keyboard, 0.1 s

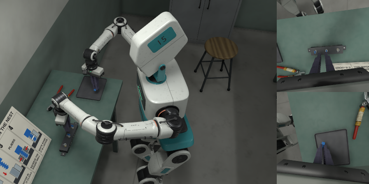R -244 1349 1233, 5 100 -6, -88 7 46, 7. L -362 1315 902, -3 100 7, -14 7 -99, 16. Base. Camera 1403, 1 75 66, 100 -2 0

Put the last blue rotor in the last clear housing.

R> a4 r5 s13 k3 q4 l2 x7 L> d8 r6 w11 i4 q2 j1
